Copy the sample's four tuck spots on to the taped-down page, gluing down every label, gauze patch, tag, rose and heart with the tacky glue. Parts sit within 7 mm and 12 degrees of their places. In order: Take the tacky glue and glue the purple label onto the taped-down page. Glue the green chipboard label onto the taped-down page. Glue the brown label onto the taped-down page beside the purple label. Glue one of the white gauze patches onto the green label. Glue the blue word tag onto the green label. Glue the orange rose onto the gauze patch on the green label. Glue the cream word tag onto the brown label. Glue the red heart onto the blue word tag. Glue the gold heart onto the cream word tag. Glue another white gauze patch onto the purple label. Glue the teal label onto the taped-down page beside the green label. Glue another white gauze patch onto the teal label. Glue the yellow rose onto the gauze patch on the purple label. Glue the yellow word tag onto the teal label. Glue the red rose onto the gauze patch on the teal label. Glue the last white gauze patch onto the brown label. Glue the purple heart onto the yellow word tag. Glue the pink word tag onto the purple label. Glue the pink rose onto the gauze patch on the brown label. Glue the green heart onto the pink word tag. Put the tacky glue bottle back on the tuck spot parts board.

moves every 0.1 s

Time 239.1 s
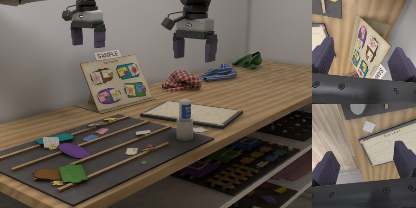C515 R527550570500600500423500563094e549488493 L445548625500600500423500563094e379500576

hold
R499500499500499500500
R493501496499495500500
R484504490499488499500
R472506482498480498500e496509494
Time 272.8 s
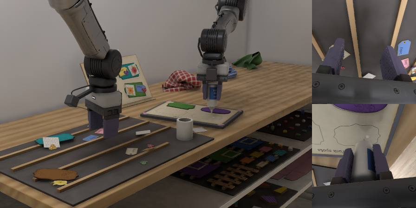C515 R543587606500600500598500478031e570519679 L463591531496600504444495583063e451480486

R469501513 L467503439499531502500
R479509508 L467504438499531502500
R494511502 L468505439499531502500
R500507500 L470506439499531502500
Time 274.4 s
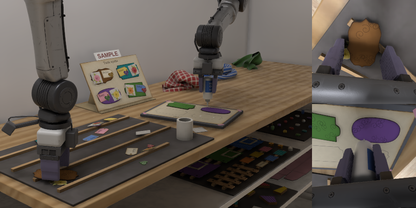C515 R543586625500600500598500478031e573512694 L443602492494600505510496599063e448473484

R504501510 L500506500
L499503500
hold
hold
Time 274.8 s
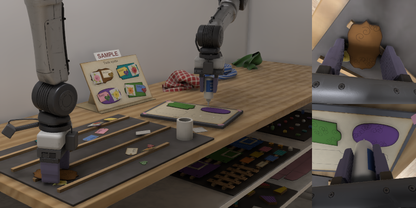C515 R544586626500600500598500478031e574510696 L443603492495600505510496599063e448475485

R500506500500500500506 L500501500499500500496
R500511500
R500509500
R500502501
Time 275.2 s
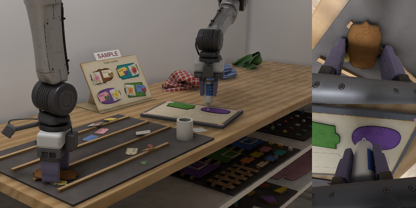C515 R544590626500600500598500478031e574511695 L443603493495600504510496599060e448475485

R499494501 L500501499500500500496
R495488503
R483488508 L500501500500500500496
R470493515
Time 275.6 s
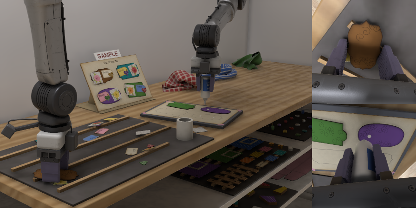C515 R539586629500600500598500478031e573510697 L443603492495600505510496599055e448475485

R462499519
R463504518
R476509511 L500501500499500500506
R490512505 L500500500
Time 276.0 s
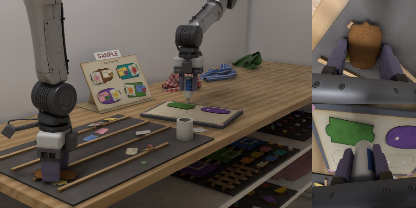C515 R527588634500600500598500478031e565508699 L443603492495600504510496599055e448475485

R500509501 L500496500
R500502500 L500490500
R500495500 L500483500
R500490499 L500481500
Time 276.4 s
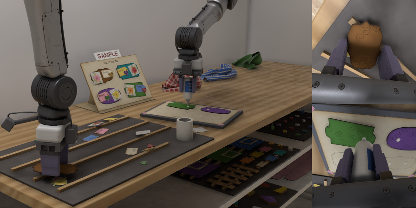C515 R527588634500600500598500478031e565509699 L443598492495600504510497599055e447471484

R501491500 L500487500
L500495501501500500500
hold
R500500500
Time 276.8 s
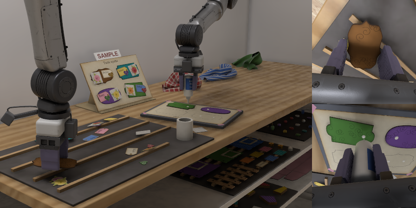C515 R527587634500600500598500478031e565508699 L443596492495600504510496599055e446468482

R500499501 L501498501
R506493505 L505491505500501500500
R514487512e510489515 L512482513499502500500
R529485524 L525478529499503499500
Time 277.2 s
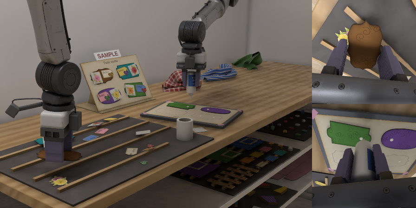C515 R531583638500600500598500478031e567506702 L446591496495600503511497599055e446465481

R540486535 L537478544499505499500
R549490541 L546483553499505499500
R550494541 L548487555499506499500
R549497541 L547491556499506499500e500523512
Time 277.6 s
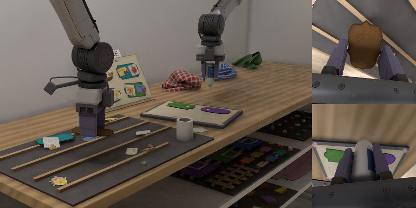C515 R550579654500600500598500478031e584494713 L464584517496600502519499598055e445465481

R549499540 L547493555499506499500e501530516
R549501540 L548496556499505499500e503537520
R545503537 L549497555499505499500
R534505529 L548499556499505499500
